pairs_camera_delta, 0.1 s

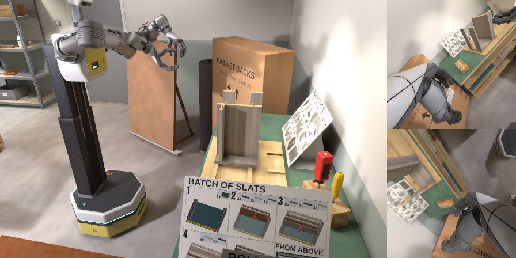R -97 -386 1508, 99 -10 10, 4 89 45, 69, tips 12 9 134, 25 94 135, 6 94 135, -11 94 131. L -116 -503 1848, 4 89 45, -89 -17 43, 67, tips 12 -9 134, 25 -93 135, 7 -93 136, -12 -93 132. Base. Camera 1509, -3 -89 -45

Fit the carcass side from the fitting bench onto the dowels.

R: position x=+5 y=+5 z=-2 rotation rx=+0.1 ry=-0.1 rz=+0.2 grip=+1 thumb thumb_x=+0 thumb_y=+0 thumb_z=+0 index index_x=+0 index_y=+0 index_z=+0 middle middle_x=+0 middle_y=+0 middle_z=+1 ring ring_x=+0 ring_y=+0 ring_z=+0 | L: position x=+4 y=+3 z=-3 rotation rx=+0.2 ry=+0.0 rz=+0.1 thumb thumb_x=+0 thumb_y=+1 thumb_z=+0 index index_x=+1 index_y=+1 index_z=+0 middle middle_x=+0 middle_y=+0 middle_z=+0 ring ring_x=+0 ring_y=+0 ring_z=+0 | base forward=-17 left=+17 turn_left=-0.1
